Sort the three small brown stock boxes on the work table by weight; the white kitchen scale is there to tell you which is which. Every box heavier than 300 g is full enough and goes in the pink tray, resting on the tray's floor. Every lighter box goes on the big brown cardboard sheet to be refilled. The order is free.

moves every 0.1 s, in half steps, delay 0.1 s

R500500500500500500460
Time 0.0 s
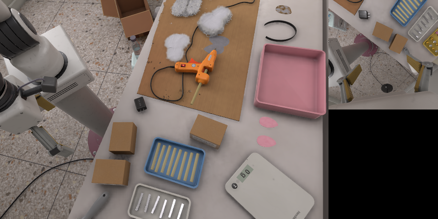C564 R417613295500600500554500416144

R502504498498500500460
R503508493496502499460
R506518487487506496460
R508530476481510493479
R519544466473514486500
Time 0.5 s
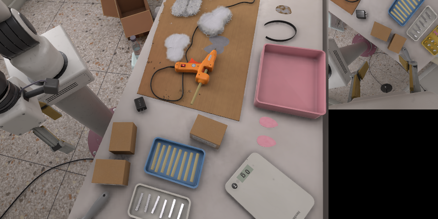C564 R418615293501600496552496415104

R531556458468516481500
R542564452465518474500
R550566449466520469500
R549568445470524465500
R545568442473526464500
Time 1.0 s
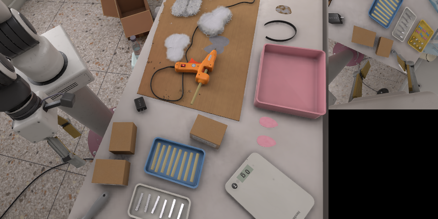C564 R425627284514596474539471413093

R534568437477530463500
R521568435481532463500
R507566438487532462500
R499564445495530460500
R493554461505526461500
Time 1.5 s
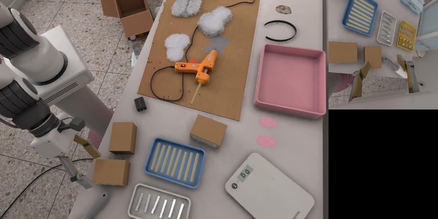C564 R430640272529586457511453412093

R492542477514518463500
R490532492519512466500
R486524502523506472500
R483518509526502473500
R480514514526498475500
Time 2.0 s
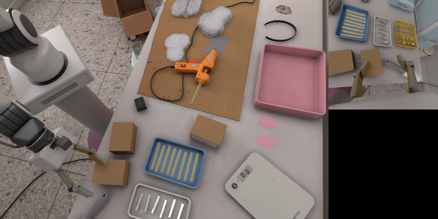C564 R428648268543581461491460409093

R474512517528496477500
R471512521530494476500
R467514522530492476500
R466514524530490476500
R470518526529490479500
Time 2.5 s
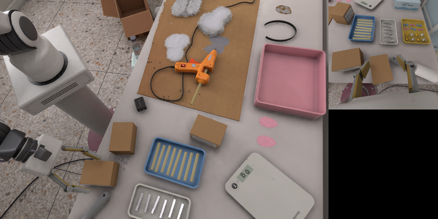C564 R423650271558578477488481403093

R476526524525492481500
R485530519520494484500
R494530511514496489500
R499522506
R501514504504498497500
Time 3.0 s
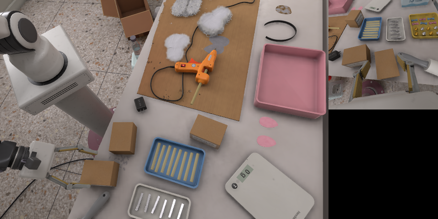C564 R419656275569572494492499400093

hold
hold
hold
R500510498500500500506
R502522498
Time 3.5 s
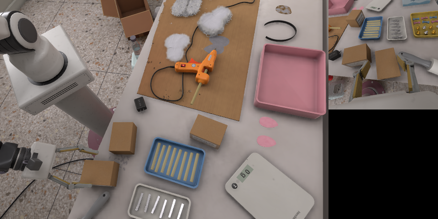C564 R419657275569572495493500400093

R502540498
R502554498
R501560496
R501556496
R501542496
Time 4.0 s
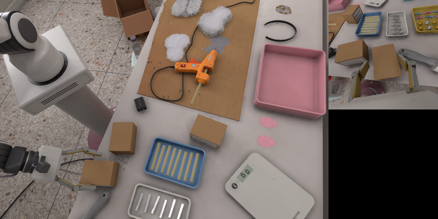C564 R419666275569572495493500400099

R500528498
R500516500
hold
hold
R500500500
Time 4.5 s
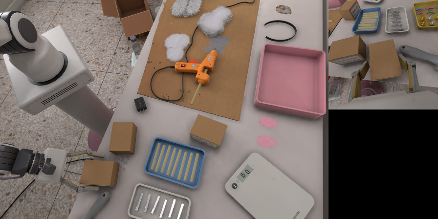C564 R419671274569572495493500400099

hold
hold
R500500500500500500474
hold
hold
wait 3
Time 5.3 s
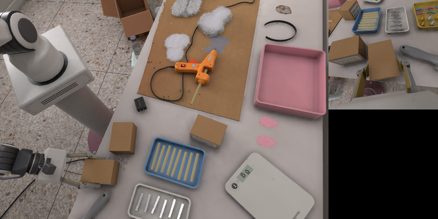C564 R419671274569572495493500400077

R500494500
R500484500
R502464500
R504440499
R520418499500504500500
R546406496500512500500
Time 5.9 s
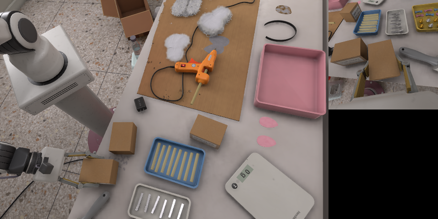C564 R419668274569572495493500400077

R580412494500522500500
R608432491500530498500
R628456490500536498500
R634478489500538498500
R636490489500538498500
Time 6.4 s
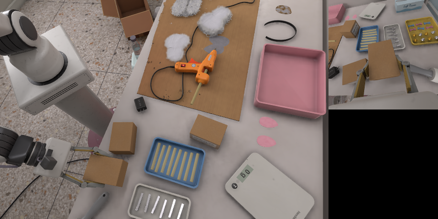C564 R435651273567572484478500403077

R636496489500538498500
R638498488500538498500
R640498490500536498500
R642500490500534500500
R642500490500532500500
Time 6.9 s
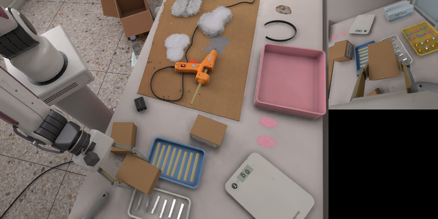C564 R463650270561572467453500412077

R640500490500530500500
R635498493500526498500
R629500494500522498500
R617500494498516498500
R606500494500512498500
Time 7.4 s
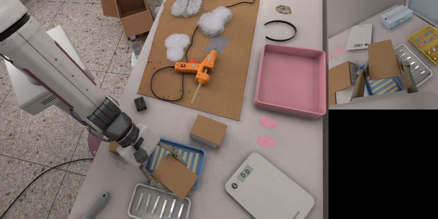C564 R491650268553572456436500423077

R598500493500510498500
R592498494500510498500
R586498495500508500500
R581498496500506500500
R576498495500504500500
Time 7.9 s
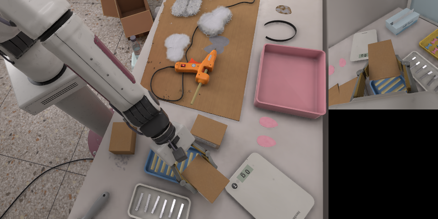C564 R511650267549572451430500429077

R574498495500504498500
R574498495500504498500
R573498498
R572498496
R574496495500502500500
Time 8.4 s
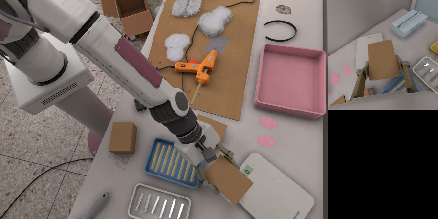C564 R526650266548572450428500431077

R576498495500502500500
R578496495
R584500495500502498500
R592502494500502498500
R599506495
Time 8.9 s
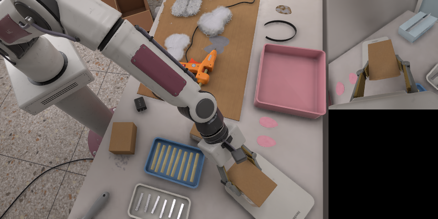C564 R541650264547572449426500432077

R594520494500502500500
R587534497
R564552497
R540562497
R520564499
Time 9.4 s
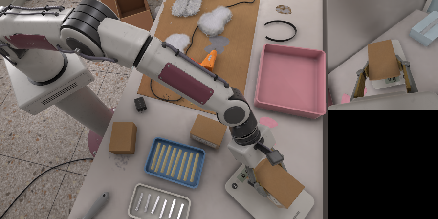C564 R559655264545573449425500434077

R508558499
R502542500500502498500
R500530500
hold
R500508500
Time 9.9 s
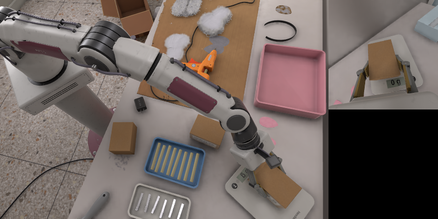C564 R561665263546572448425500434077

hold
hold
R500502500500500500512
hold
hold
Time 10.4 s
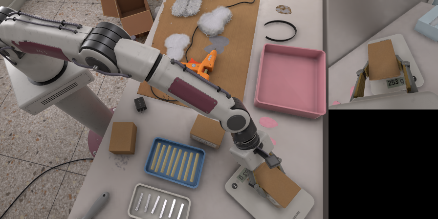C564 R562666263546572448425500434077

hold
R500500500
hold
hold
hold
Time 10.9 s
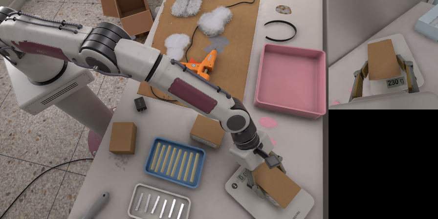C564 R561666263546572448425500434089

hold
R500500500500500500484
hold
hold
hold
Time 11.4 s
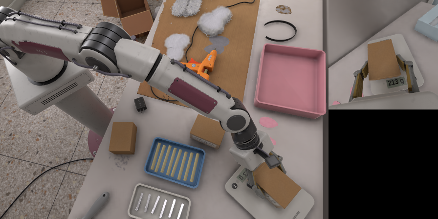C564 R562666263546572448425500434089

hold
hold
hold
hold
R500496500
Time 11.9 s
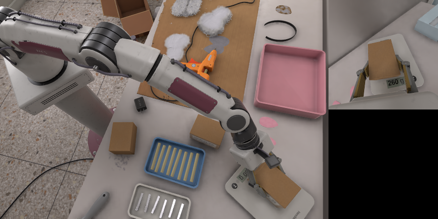C564 R562666263546572448425500434077

R500486500
R500466502
R501440504
R496424523500506500500
R487418553500516500500
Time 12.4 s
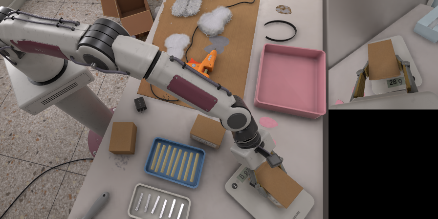C564 R562663263546572448425500434077

R477430587500528500500
R469452613500536500500
R465474628500540500500
R465488636498542500500
R463496638498544500500
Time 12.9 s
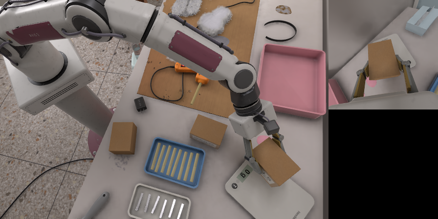C564 R557650280536572441415501448077

R463500640498544500500
R463498640500544500500
R463500640500544502500
R463500640500544502500
R461502641500544502500
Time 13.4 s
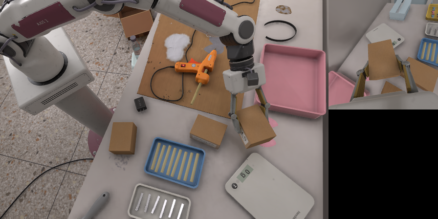C564 R551649305519572433404501473077

R461508639500544500500
R463518636500542500500
R468536621500538500500
R473556600500532502500
R479570569500522502500
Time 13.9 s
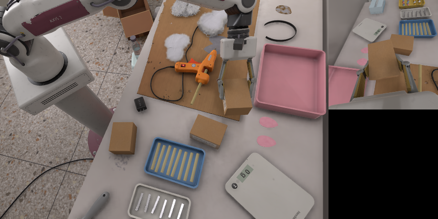C564 R543651335497572431400501505077

R489576541
R493572519500506500500
R497562507
R498548502
R500534502
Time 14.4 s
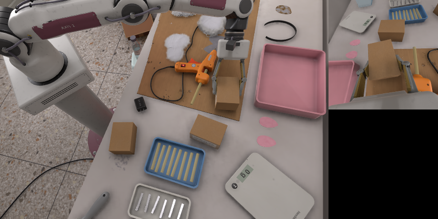C564 R541665344489572431401500515077

R502520500
hold
R500502500
hold
hold
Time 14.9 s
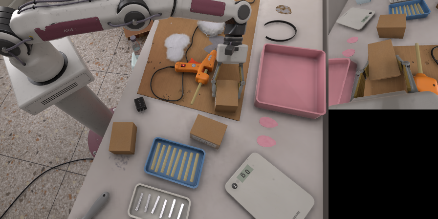C564 R541670344490572431401500515077

hold
R500502500500500500512
hold
hold
hold
hold
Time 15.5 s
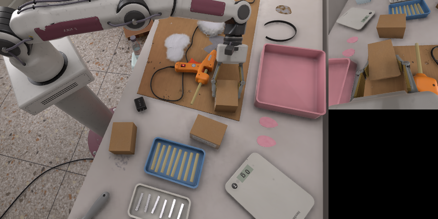C564 R541670344490572432401500515083

hold
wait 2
R500488502
R501474504
R502448510
R498426513
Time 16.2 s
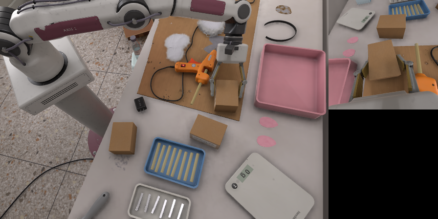C564 R541669344490572431401500515089

R483414509498502502500
R466412502497504505500
R448426493495504507500
R434450485493504505500
R423474479493502505500
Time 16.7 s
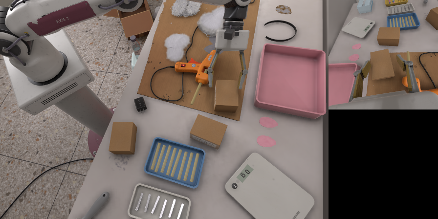C564 R537653346488571430401499516089

R417490476495502505510
R408496473495502505500
R400500471
R393502470496500503500
R387502467498498500500
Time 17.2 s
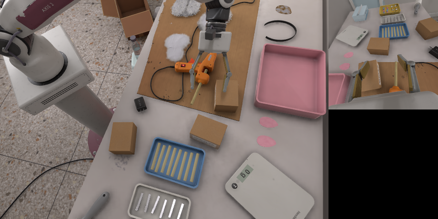C564 R520650341485567428401497517099

R382502466500496500500
R374502465500496498500
R368504464502496498500
R361506461504494497500
R357506460504494497500
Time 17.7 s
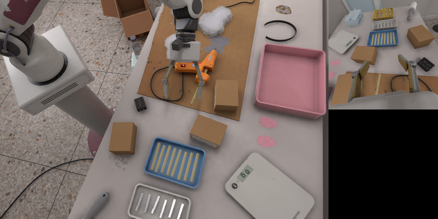C564 R496650334489567426401498514099

R355506460506494497500
R353506461506494499500
R353506461506494499500
R355506462506494501500
R364508465
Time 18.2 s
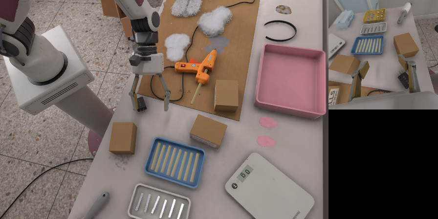C564 R467652325494569428400501508099

R376512465504498501500
R399522469504498501500
R424532471
R451536476
R471532483
